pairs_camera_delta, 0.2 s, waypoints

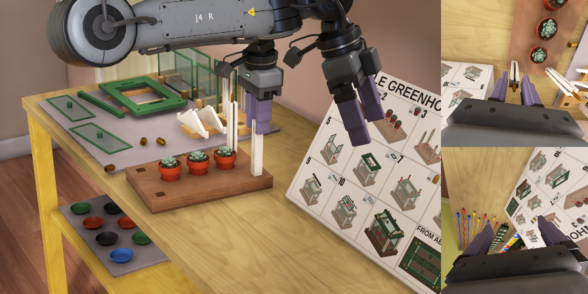R 228 -35 1098, 35 90 25, 39 -39 84, 94. L 75 -45 1417, -1 91 41, -42 -38 82, 30. Base. Camera 688, 0 -91 -42

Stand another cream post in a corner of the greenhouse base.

L: position x=+0 y=-9 z=-4
